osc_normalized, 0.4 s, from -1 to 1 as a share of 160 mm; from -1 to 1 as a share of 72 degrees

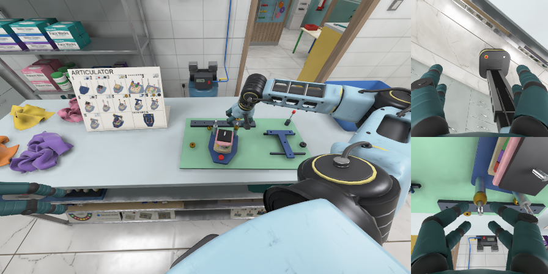R 439 -425 123, 31 -17 -93, 50 87 1, 31, tips 19 -24 131, 19 24 131, -19 22 131, -19 -23 131. L 350 216 275, 0 0 -100, 0 -100 0, 112, tips 19 66 131, 19 -66 131, -19 -66 131, -19 66 131. Base. Head -33 50. Camera 117 -43 575, 54 -35 -76, -55 -84 0

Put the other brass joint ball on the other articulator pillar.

[-0.006, -0.012, 0.002, 0.000, 0.000, 0.000, 0.44, 0.000, 0.000, 0.000, 0.000, 0.000, 0.000, 0.000, 0.006, 0.000, 0.000, 0.000, 0.000, 0.000, 0.000, 0.000, 0.000, 0.000, 0.000, -1.00, 0.000, 0.000, 0.000, 0.000, 0.000, 0.000, 0.000, 0.000, 0.000, 0.000, 0.000, 0.000, 0.004, 0.004, 0.000, 0.000, 0.000]
